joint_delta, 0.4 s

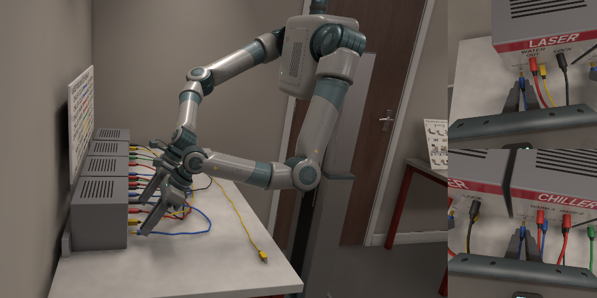R joints 64 -8 -113 61 40 -59 95, 669 129 44, 50 0 -87, 1 -100 0, 14. L joints 13 15 -5 89 13 -71 6, 668 330 45, 50 0 -86, 1 -100 1, 14. Torso joints 918. Base. Camera 720 1260 598, -26 -92 -29, -96 24 11

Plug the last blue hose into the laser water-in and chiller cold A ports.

R500502500503499500501486 L500499499502498498501486 B500500500
